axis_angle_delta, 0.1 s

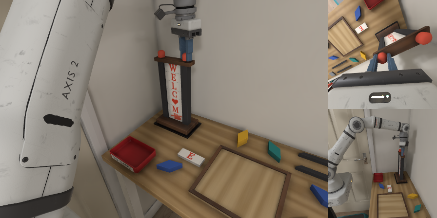R 690 115 328, 0 0 -100, 49 87 0, 26. Base. Camera 113 -180 526, 68 49 -54, 54 -84 -8

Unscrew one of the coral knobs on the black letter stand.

position: 0.0 0.1 0.0; rotation: 0.00 0.00 1.00 20.6; gripper: 0.0
base: 0.0 0.0 0.0
